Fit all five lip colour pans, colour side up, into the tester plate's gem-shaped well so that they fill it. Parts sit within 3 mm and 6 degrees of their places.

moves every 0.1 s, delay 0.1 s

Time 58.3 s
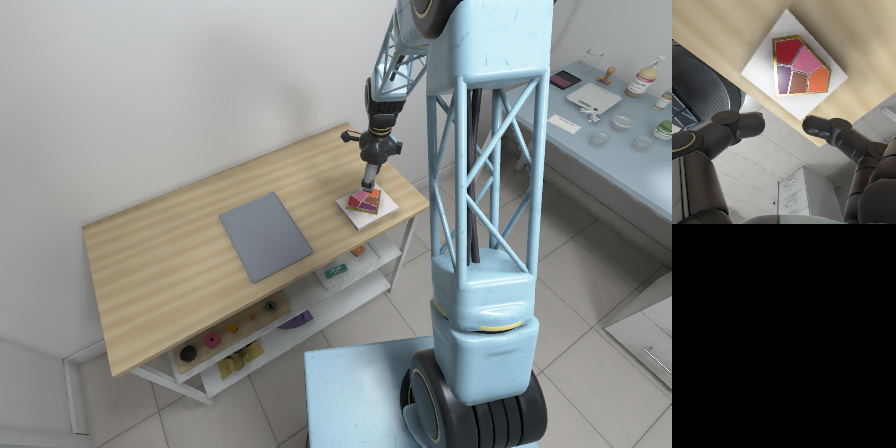C555 R526681419500600500533500594039t500468658i530625657m500530660r470625657e532528340

hold
hold
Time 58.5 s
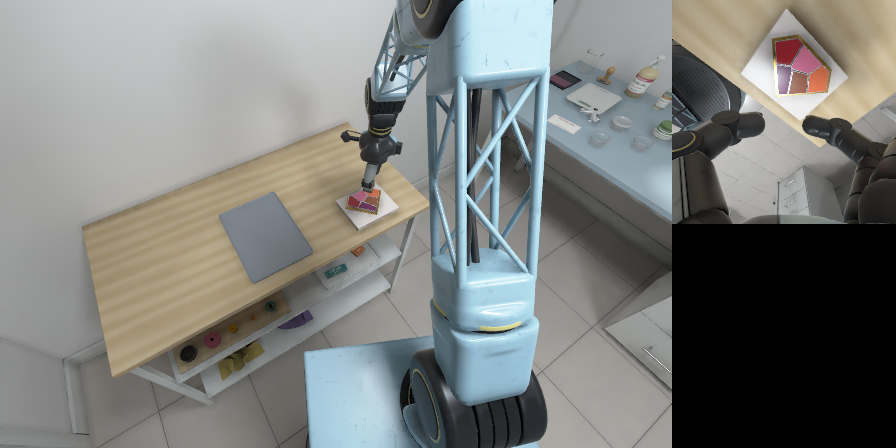C555 R526681419500600500533500594039t500468658i530625657m500530660r470625657e532528340

done
